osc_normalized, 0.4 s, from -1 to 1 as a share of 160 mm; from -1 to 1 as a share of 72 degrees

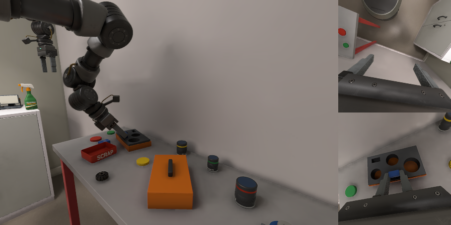R 530 -228 49, 60 -23 -77, -36 -93 -1, 27. L 478 290 316, 0 0 -100, 0 100 0, 110. Base. Camera 107 -760 289, 80 55 -22, 57 -82 1

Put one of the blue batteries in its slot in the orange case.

[0.004, 0.001, -0.006, 0.000, 0.000, 0.000, 0.61, 0.000, 0.000, 0.000, 0.000, 0.000, 0.000, -1.00, 0.000, 0.000, 0.000]
